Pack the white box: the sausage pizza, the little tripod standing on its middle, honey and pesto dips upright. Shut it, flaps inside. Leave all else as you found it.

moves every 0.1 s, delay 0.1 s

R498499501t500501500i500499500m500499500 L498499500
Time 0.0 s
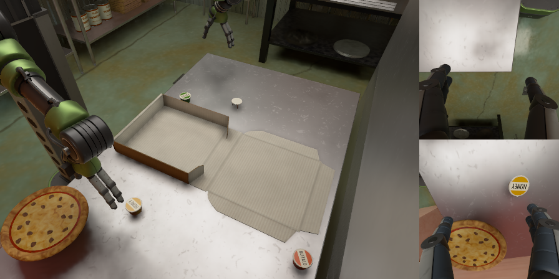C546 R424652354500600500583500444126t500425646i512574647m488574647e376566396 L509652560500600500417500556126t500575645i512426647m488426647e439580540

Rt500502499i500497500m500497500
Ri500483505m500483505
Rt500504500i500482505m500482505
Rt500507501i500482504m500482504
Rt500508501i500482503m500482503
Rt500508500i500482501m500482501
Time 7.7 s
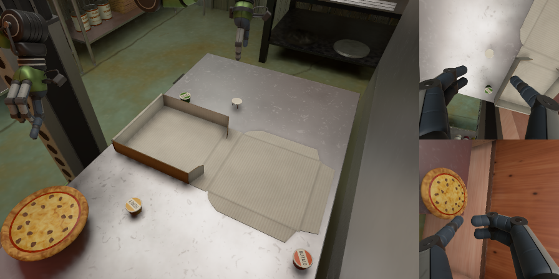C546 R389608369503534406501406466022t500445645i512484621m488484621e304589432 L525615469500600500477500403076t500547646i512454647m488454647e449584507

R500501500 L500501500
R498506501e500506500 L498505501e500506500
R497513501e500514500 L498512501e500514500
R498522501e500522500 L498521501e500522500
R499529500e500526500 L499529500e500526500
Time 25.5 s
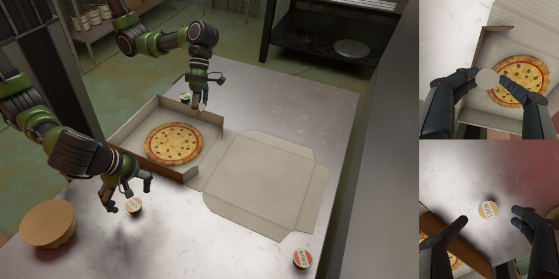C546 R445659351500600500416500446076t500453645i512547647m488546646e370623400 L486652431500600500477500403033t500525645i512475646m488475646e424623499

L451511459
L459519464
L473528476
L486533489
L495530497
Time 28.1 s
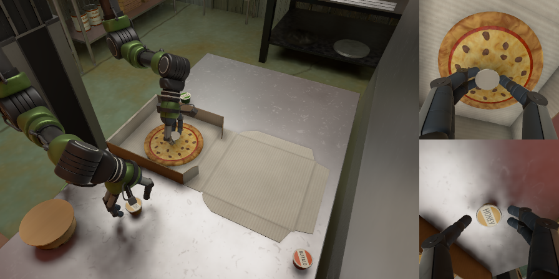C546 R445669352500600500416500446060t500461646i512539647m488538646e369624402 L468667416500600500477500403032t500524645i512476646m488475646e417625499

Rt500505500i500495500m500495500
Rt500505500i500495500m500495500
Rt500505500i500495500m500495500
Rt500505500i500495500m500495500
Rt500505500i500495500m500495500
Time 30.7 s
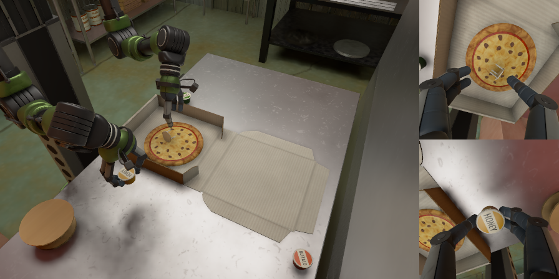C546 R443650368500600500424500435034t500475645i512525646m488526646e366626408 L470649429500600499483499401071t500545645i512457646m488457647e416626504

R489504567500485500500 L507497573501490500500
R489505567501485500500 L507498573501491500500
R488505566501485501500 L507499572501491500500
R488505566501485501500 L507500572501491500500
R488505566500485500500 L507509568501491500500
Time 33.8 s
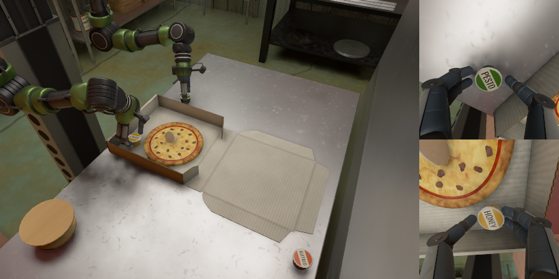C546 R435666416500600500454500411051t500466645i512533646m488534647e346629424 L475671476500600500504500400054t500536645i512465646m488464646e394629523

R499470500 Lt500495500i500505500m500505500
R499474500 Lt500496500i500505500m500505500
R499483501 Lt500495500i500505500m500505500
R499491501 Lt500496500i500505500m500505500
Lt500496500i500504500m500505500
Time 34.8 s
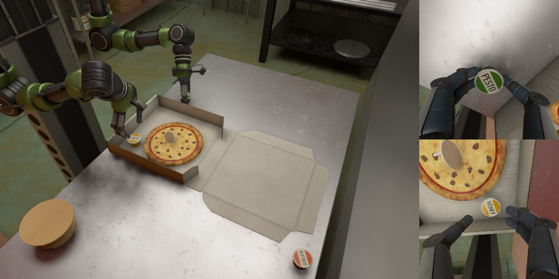C546 R435656417500600500454500411057t500463645i512537646m488537647e348629423 L475671476500600500504500400037t500528645i512474647m488474647e394629523

R499484500e500485500 L499484500t500490497i500506498m500506498e500485500
R500475500e501477500 L499475500t500492498m500507498e501477500
R499468500e502474499 L499468500i500507498m500508498e501474500
R499467500e502473499 L499467500e501473500
R499470500e501473500 L499470500e501473500
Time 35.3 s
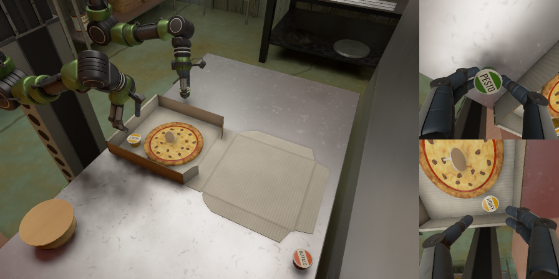C546 R435646416500600500454500411057t500463645i512537646m488537647e349621423 L475661476500600500504500400034t500526645i512475646m488474646e394620523

R499473500e500473500 L499472500e501473500
R499473501e500473500 L499473501e500473500
R499473501e500473500 L499472501e500473500
R499473501e500473500 L499473501e500473500
R499476500e499473500 L499475500e500473500
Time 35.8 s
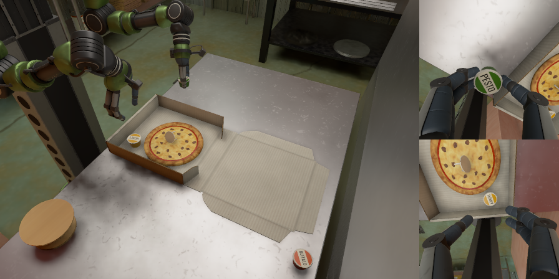C546 R435634417500600500454500411057t500463645i512537646m488537647e349609423 L475650476500600500504500400034t500526645i512475646m488474646e394609523

R499481500e498475501 L499481500e499475500
hold
hold
hold
hold
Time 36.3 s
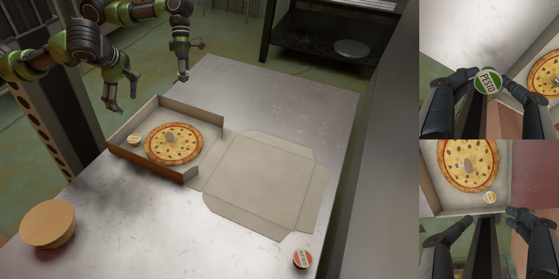C546 R435630416500600500454500411057t500463645i512537646m488537647e348603423 L475645476500600500504500400034t500526645i512475646m488474646e393603523

R501501500501497497500 L496499495500502500500
R503505499501494493500 L491500490500505500500
R506510498502489489500 L486502483500508500500
R508513497502485486500 L482503478499510500500
R509515497502483484500 L479504474499512500500
R510516497502482483500 L477505472499513500500
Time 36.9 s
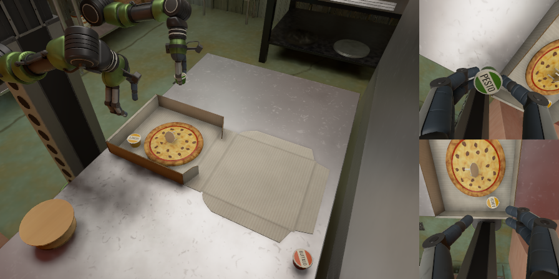C546 R437633416512599503467507406057t500463645i512537646m488537647e346603424 L470646470500600500495500400034t500526645i512475646m488474646e393603523

R510516497503482483500 L476505471500513500500
R511517497503482483500 L476505470500513500500
R511517496503482483500 L476504470500513500500
R511517496502482483500 L476505470499514500500
R511516496502482483500 L476505470499514500500
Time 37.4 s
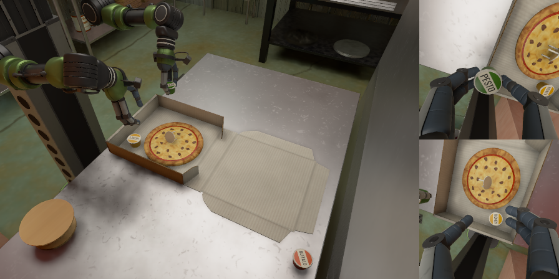C546 R443641414534593513495515401057t500463645i512537646m488537647e345603424 L461649458500600500476500403034t500526645i512475646m488474646e395603524

R511516496502482483500 L477505471499514500500
R511516496503482483500 L477508472500513500500
R511516497503482483500 L479512474500512500500
R511517497503482483500 L483519479499509500500
R511517497502483484500 L488525486499507501500
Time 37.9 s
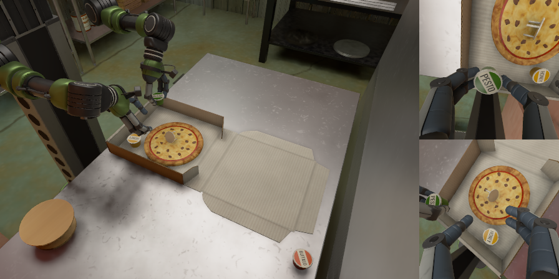C546 R448647413549583526522517404057t500463645i512537646m488537647e348603423 L452652447501600500459501409034t500526645i512475646m488474646e397603523

R512517496502483483500 L493529493
R512516496502482483500 L496530497
R512516496502482483500 L498527499
R512516496502482484500 L499522500
R512517497502482484500 L500517501
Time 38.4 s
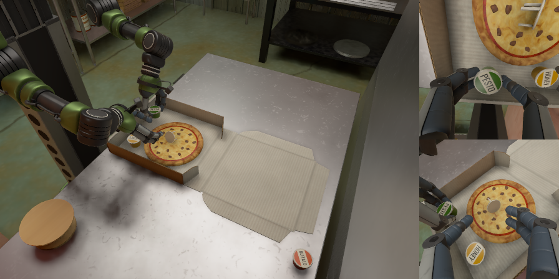C546 R454655411560567544552510415057t500463645i512537646m488537647e359602416 L449664443499600500454500411034t500526645i512475646m488474646e398603521

R511516497502483484500 L500513501
R509513497502486487500 L499510501
R506509498502490490500 L499508501
R503505499501494495500 L499505501500500499500
hold
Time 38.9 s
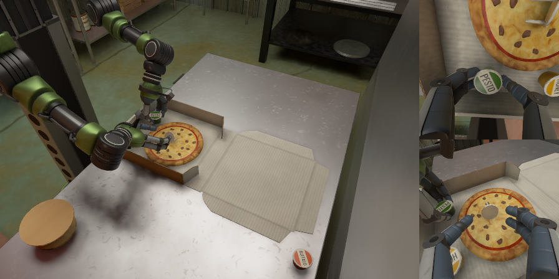C546 R458660410561553559569501428057t500463645i512537646m488537647e369599409 L449670443499600500454499411034t500526645i512475646m488474646e399603521

hold
hold
hold
Li500505499
Lt500496499i500503500m500504499
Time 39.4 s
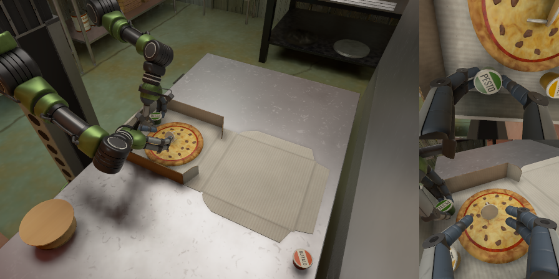C546 R458661410560553560570500429057t500463645i512537646m488537647e370599408 L449670443500600500454500411034t500526645i512475646m488474646e398603521

Lt500501500i500501500m500501500
R501501502500498499500 L499498500t500502500i500499500m500498500
R504505505501496499500 Lt500503500i500497500m500497500
R507509507501494498500 L499492501t500503500i500496500m500496500
R509512508502492498500 L500481501t500507500i500492500m500492500
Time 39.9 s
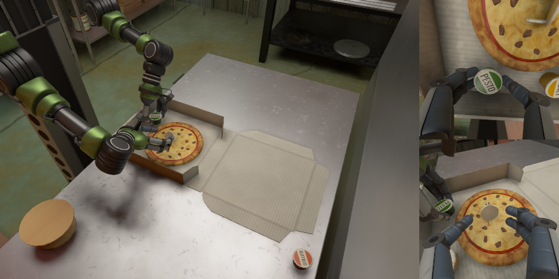C546 R460662411559552562573500431057t500463645i512537646m488537647e373598407 L449669443500600500454500411040t500529645i512472647m488471647e398603521

R509512508501492498500 L500469501t500510500i500489500m500490500
R508510508501493499500 L500459502t500509501
R506508508500495500500 L502454508m500495500
R505506508500496500500 L507450516
R503504507 L510454523t500501500
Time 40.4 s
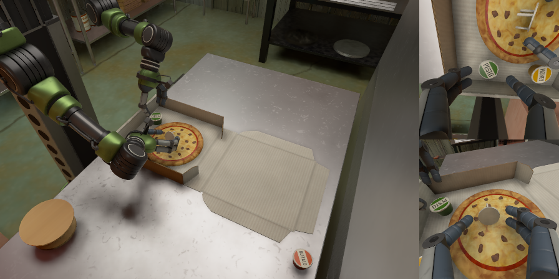C546 R463667414553550568579500439057t500463645i512537646m488537647e383593402 L450653445500600499454500411060t500539646i512462647m488462647e397603522

R502502504 L511462524i500499500
L509474520
L505486512
hold
hold
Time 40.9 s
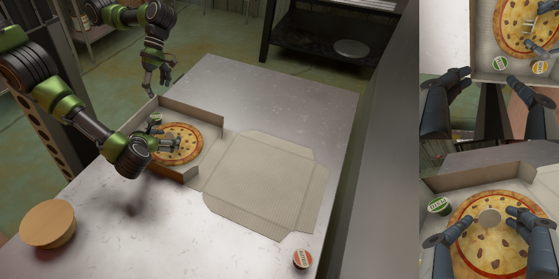C546 R464667415553550569580500439057t500463645i512537646m488537647e385592402 L454643452500600499454500411061t500540646i512461646m488462647e397603523

hold
Rt500504500i500496500m500496500 L511498499499501499500
Rt500505500i500495500m500495500 L524496497498502497500
Rm500495500 L541494495497503495500
Rt500505500i500495500m500495500 L551493493496504494500
Rt500504500i500495500m500495500 L557492492496505493500
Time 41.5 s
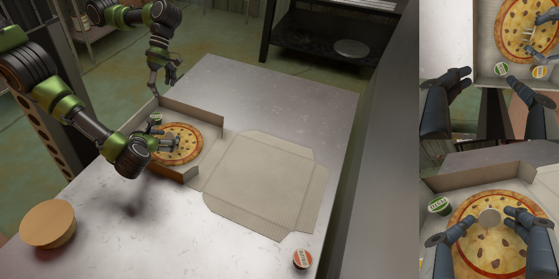C546 R464667415553550569579500439049t500467645i512532646m488532647e385592402 L463641450504600497452499412061t500540646i512461646m488462647e403603518

Rt500504500i500495500m500495500 L559492491495505492500
Rt500504500i500495500m500495500 L560491492495505492500
Rt500504500i500495500m500495500 L560491492495505492500
Rt500504500i500496500m500495500 L560491492495505492500
Rt500499500i500495500m500500499 L560491492495505492500
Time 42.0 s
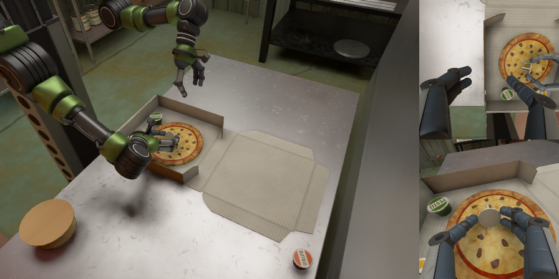C546 R464667415553550569579500439037t500472645i512526646m488527647e385592402 L486639447512599490446499416061t500540646i512461646m488462647e415601511

Rt500501500i500499500m500498500 L559492492495504492500
Rt500505499i500498499m500496499 L557492492496504492500
Rt500509498i500496499m500493499 L549493493496503493500
Rt500507498i500497499m500495499 L538494495497503494500
Ri500496499m500495499 L522496498
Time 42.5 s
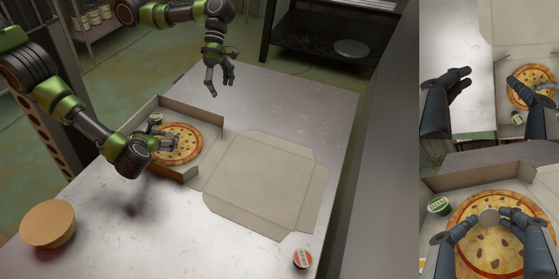C546 R464667415553550569580500439035t500473645i512524646m488525647e385592402 L512635443522596482440499420061t500540646i512461646m488462647e434595504

hold
Ri500495499 L502498500
hold
hold
hold
R499492501499503501500
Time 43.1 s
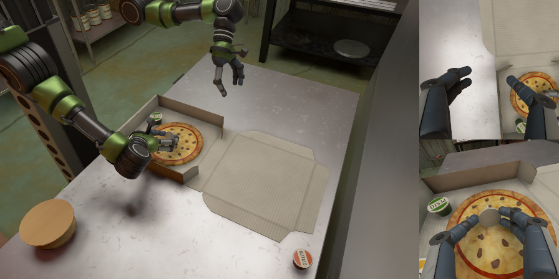C546 R464667415553550569579500439034t500474645i512525646m488525647e385592402 L516635442524595481439500421061t500540646i512461646m488462647e436594503

R499486501498507502500
R498483502496511506500
R499485502495514510500
R500488503494515513500
R502493502493515515500
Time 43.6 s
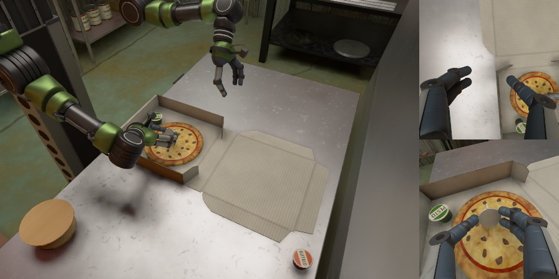C546 R464663415557559557569504428034t500474645i512524646m488525647e374598409 L516635442524595481439500421061t500540646i512461646m488462647e436594503

R503495502492515516500
R503497502492515517500
R502496502492515517500
R502497502492515517500
R502496502492515517500
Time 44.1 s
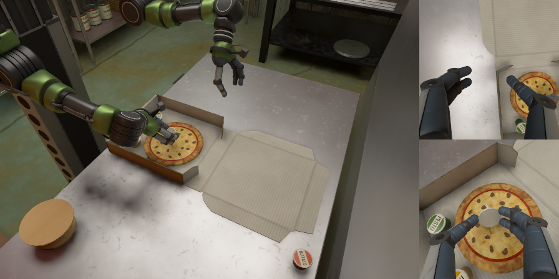C546 R465662416550578538551509414034t500474645i512524646m488525647e369600414 L517635442524595481439500421061t500540646i512461646m488462647e436594503

R503497502492515517500
R503497502492514517500
R503497501492514517500
R503497501492514517500
R503497502492515517500
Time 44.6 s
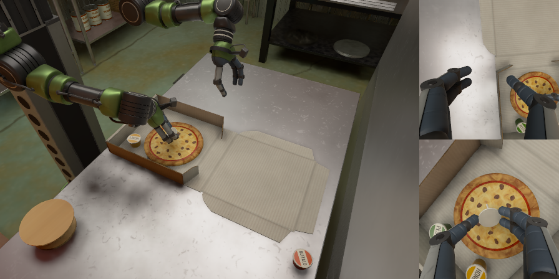C546 R466661416534592519529509405034t500474645i512524646m488525647e371600415 L516635442524595481439500421061t500540646i512461646m488462647e436594503

R504497502492515517500
R504497502492515517500
R504498501492515517500
R504498501492514517500
R503498501492514517500
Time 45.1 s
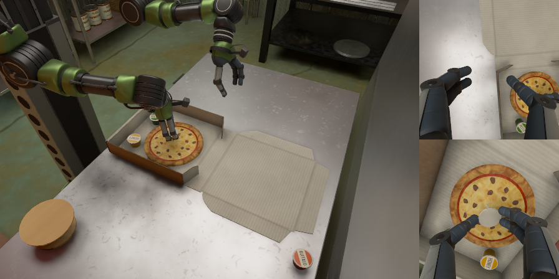C546 R468661416512599502506502400034t500474645i512524646m488525647e378597416 L516635442524595481439500421061t500540646i512461646m488462647e436594503

R504497501492514517500
R503499501492514516500
R503502501493512514500
R501507501495508510500
R500510500
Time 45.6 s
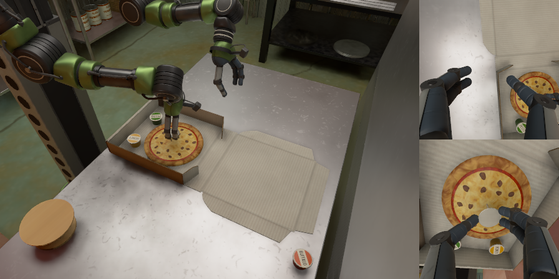C546 R469661416489599492489491401034t500474645i512524646m488525647e388593417 L517635442524595481439500421061t500540646i512461646m488462647e436594503

R499509500499502502500t500505499m500494498
hold
hold
R498500500
hold
hold
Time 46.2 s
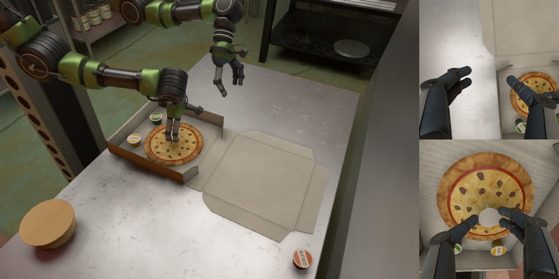C546 R469664416487599491487490401034t500474645i512524646m488525646e389593417 L516635442524595481439500421061t500540646i512461646m488462647e436594503

R499501500
R499502500
R499504500
R499503500
R499502500
hold
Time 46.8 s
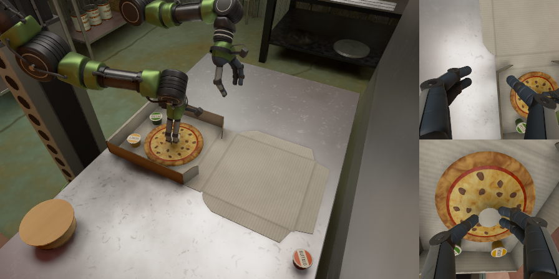C546 R469665416487599491487490401034t500474645i512524646m488525646e390592417 L517635442524595481439500421061t500540646i512461646m488462647e436594503

hold
hold
Rt500502500i500498500m500497500
Rt500499500i500499500m500499500
Rt500499500i500501500m500502500
Rt500498500i500503500m500503500
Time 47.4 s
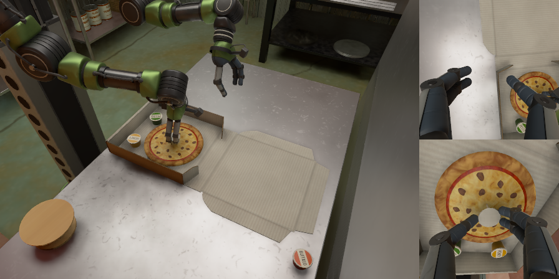C546 R469665416487599491487490401037t500472645i512525647m488526647e390592417 L517635442524595481439500421061t500540646i512461646m488462647e436594503

Rt500497500i500504500m500504500
Rt500492500i500509500m500508500
Rt500489500i500512500m500511500
hold
hold
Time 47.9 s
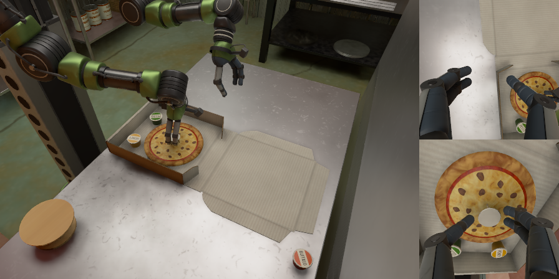C546 R469665416487599491487490401058t500462645i512537647m488536647e390592417 L517635442524595481439500421061t500540646i512461646m488462647e436594503

hold
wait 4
R499494500 L497498495500501500500
R499485500 L493497486500502500500
R498472500 L488495473500504500500
R498459500 L482493461500505500500
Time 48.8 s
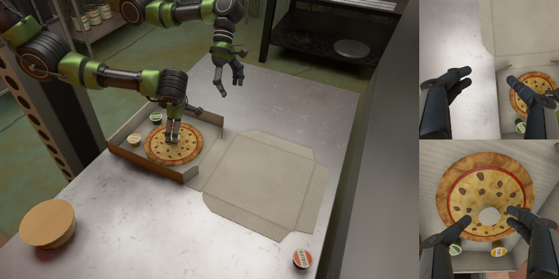C546 R469663416487599491487490401062t500460645i512539647m488538647e389593417 L516634440524595481438500421061t500540646i512461646m488462647e436593502

R491452495500502497500 L479492452500506500500
R479451488499505493500 L477491448500506500500
R465457481499509488500 L477491447500507499500
R456463475499511484500 L476490447500507499500
R451468473499512482500 L476490447499507500500
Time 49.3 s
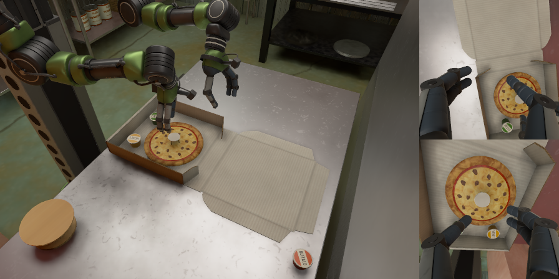C546 R463644412496600491480491402062t500460645i512539647m488538647e374599417 L507631419523595479432500427061t500540646i512461646m488462647e437591493

R450470472498513481500 L476491448499507500500
R450472472498513481500 L478491448499507500500
R451472472498513482500 L478491448500507500500
R455475475498512483500 L478491448500507500500
R463479480498510486500 L478491448500507500500
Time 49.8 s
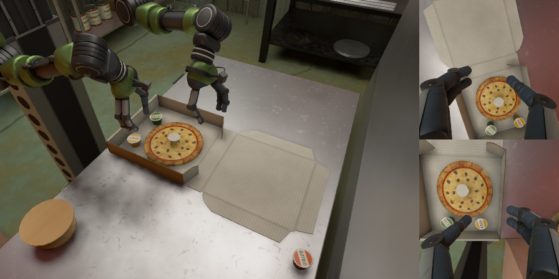C546 R445633401519598488463496407062t500460645i512539647m488538647e351603422 L499628399521595477425500434061t500540646i512461646m488462647e438586483

R474485487498507490500 L478491449499506500500
R486491493499504495500 L478491450499506500500
L480492455499506500500
L484493463500505500500
R499500501 L489495475
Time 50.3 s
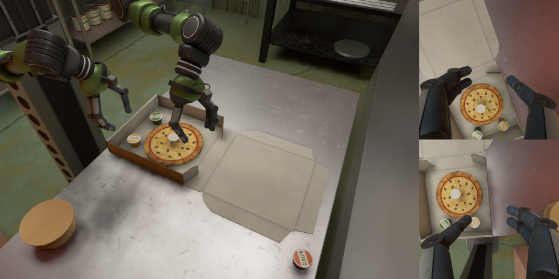C546 R435627395531594484454500411062t500460645i512539647m488538647e338602428 L489625376518595475419500442061t500540646i512461646m488462647e440575467

L494496488499502500500
L496498497499501500500
hold
L499499502
hold
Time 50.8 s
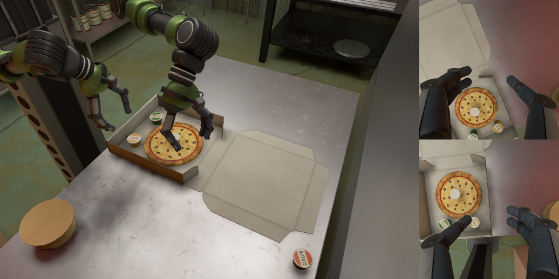C546 R435627395531594484454500411062t500460645i512539647m488538647e338602428 L487624371517595474417500444061t500540646i512461646m488462647e440573465

hold
hold
L500499502
hold
hold
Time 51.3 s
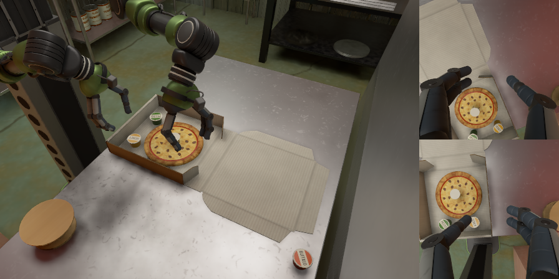C546 R435627395530594484454500411062t500460645i512539647m488538647e338602428 L487624371517595474418500443061t500540646i512461646m488462647e440573465

R499501501 L500501502
R500506501e501507499 L500506502e501505499
R500515501e501516499 L500515502e501514499
R500524501e501523500 L499524501e501522499
R499531501e499526500 L499531501e501525499
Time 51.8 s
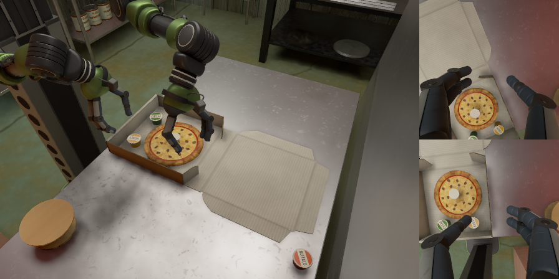C546 R435630395530594484454500411062t500460645i512539647m488538647e338604428 L487627371517595474418500443061t500540646i512461646m488462647e440575465

R499530501e500527500 L499529501e501525499
R499529501e500527500 L499528501e501525499
R499525501e501527499 L499525502e501525499
R499525502e501527499 L499525502e501525499
R500525502e501527499 L499525502e501525499
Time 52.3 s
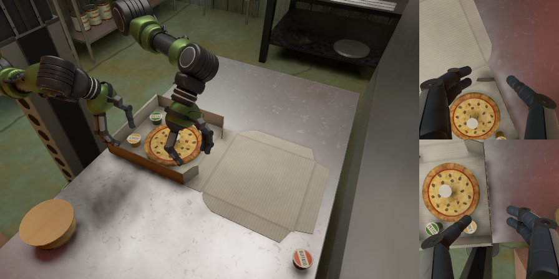C546 R435644395530594484454500411062t500460645i512539647m488538647e337617429 L487641371517595474417500444061t500540646i512461646m488462647e440588465

R500526501e501527499 L500526501e501525499
R500524501e502527499 L500524501e501525499
R499518501e503526498 L500518501e501524499
hold
hold
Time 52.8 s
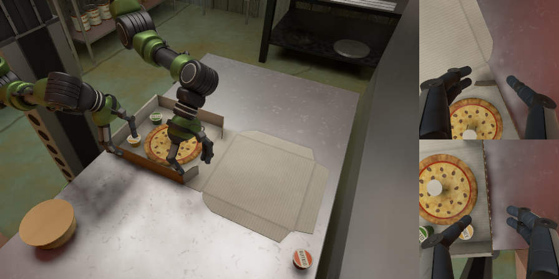C546 R435653395530594484453500411062t500460645i512539647m488538647e338628428 L487650371517595474418500443061t500540646i512461646m488462647e440598465

hold
hold
hold
hold
R500501501t500505500i500495500m500495500 L498501500t500505500i500495500m500495500
R501502501t500512500i500488500m500488500 L498502500t500513500i500487500m500486500
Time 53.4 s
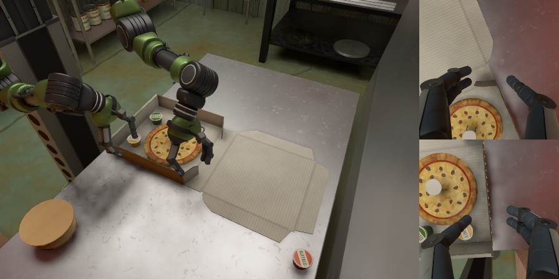C546 R435653395530594484454500411060t500461645i512538647m488538647e338628428 L487650371517595474418500443063t500541646i512460647m488461647e440599465

Rt500512500i500488500m500488500 L498502500501500500500t500513500i500487500m500486500
Rt500512500i500488500m500488500
Rt500512500i500488500m500488500 L499500501
Rt500503499i500497499m500497499 Li500498500
Rt500502500i500497500m500497500
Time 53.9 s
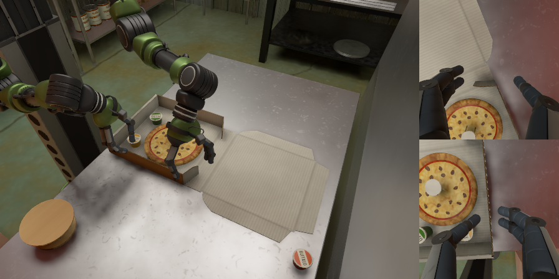C546 R435654395530594484454500411026t500478645i512521647m488521647e338628428 L487651371517595475418500443089t500553646i512448647m488447647e440598465

Rt500501500i500498500m500498500
Rt500505499i500495499m500495499
Rt500501500i500499500m500499500
R499500501t500503499i500497499m500497499 Lt500498500i500502500m500502500
R499509501t500500501i500499501m500499501 L499501502t500496500i500505500m500505500
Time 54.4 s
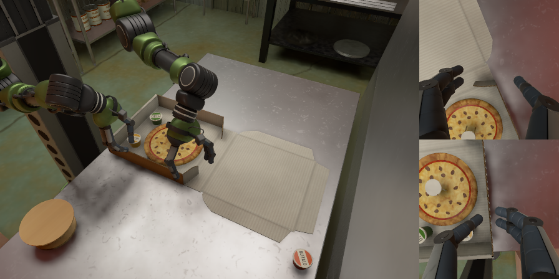C546 R435654395530594484454500411022t500480645i512519646m488519646e338628428 L487651371517595475418500443089t500553646i512447647m488447647e440598465

R499521501t500503501i500496501m500496501 L499504502t500496500
R499529501t500503501i500496501m500496501 L499508502t500496500i500505500m500505500
R499531502t500504500i500494500m500494500 L499510501t500495500i500505500m500505500
R499523501t500505500i500494500m500494500 L499512501i500505500m500505500
Rt500505500i500494499m500494499 L499513501t500495500i500505500m500505500
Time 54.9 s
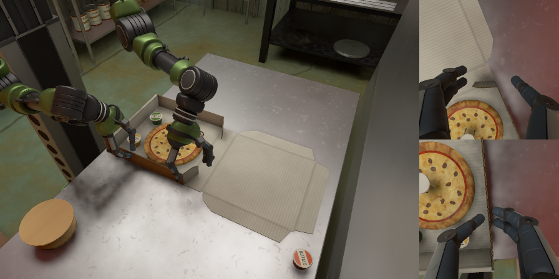C546 R435664395530594484454500411011t500485645i512513647m488512647e335628430 L486654371517595475418500443075t500547646i512455647m488455647e440598465

R499504501t500505500i500494499m500494499 L499514502t500495500i500505500m500505500
Rt500505500i500494500m500494500 L499514502t500495500i500505500m500505500
Rt500505500i500495500m500495500 L499513502t500495500i500505500m500505500
Rt500501500i500499500m500499500 L499511501t500495500i500505500m500505500
Rt500509495i500493496m500493496 L499509501t500495500i500505500m500505500
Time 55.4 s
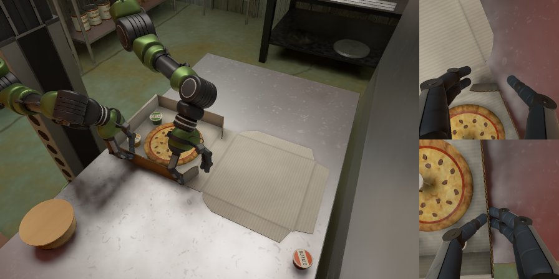C546 R435665395530594484454500411000t500490646i512507647m488507647e335628430 L486660371517595475418500443061t500539646i512462647m488462647e440598464

Rt500517491i500487493m500487493 L499507501t500495500i500505500m500505500
Rt500522487i500483491m500483491 L492506505499499500500t500495500i500505500m500505500
L483504509499498499500t500495500i500505500m500505500
Rm500483491 L475504513500494499500t500495500i500505500m500505500
Rt500520489i500483491 L471501514500490500500t500495500i500505500m500505500
